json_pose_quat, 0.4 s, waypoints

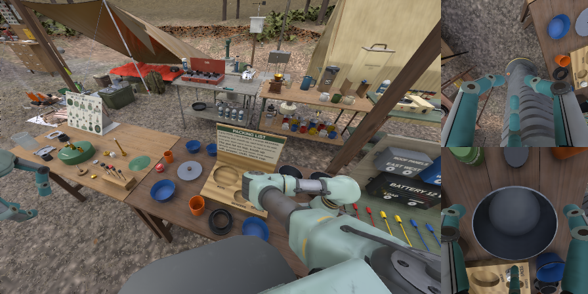R 256 -471 101, 0 1 -100, -30 95 1, 142, tips 0 -92 141, 79 46 141, -79 46 141. L 354 330 464, 0 0 -100, 86 -50 0, 40, tips 0 28 147, 24 -14 147, -24 -14 147. Base. Head -15 42. Camera 106 -21 758, 71 -19 -67, -26 -97 0
{"right": {"position": [0.256, -0.471, 0.101], "rotation": [0.001, 0.152, -0.988, -0.005], "gripper": 0.142, "thumb": [0.000, -0.092, 0.141], "index": [0.079, 0.046, 0.141], "middle": [-0.079, 0.046, 0.141]}, "left": {"position": [0.354, 0.330, 0.464], "rotation": [0.001, -0.867, -0.499, 0.001], "gripper": 0.040, "thumb": [0.000, 0.028, 0.147], "index": [0.024, -0.014, 0.147], "middle": [-0.024, -0.014, 0.147]}, "base": [0.000, 0.000, 0.000], "head": [-0.260, 0.735]}

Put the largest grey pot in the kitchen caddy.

{"right": {"position": [0.255, -0.471, 0.079], "rotation": [0.000, 0.152, -0.988, -0.004], "thumb": [0.000, -0.091, 0.141], "index": [0.080, 0.046, 0.141]}, "left": {"position": [0.353, 0.330, 0.464], "thumb": [0.000, 0.027, 0.147]}}
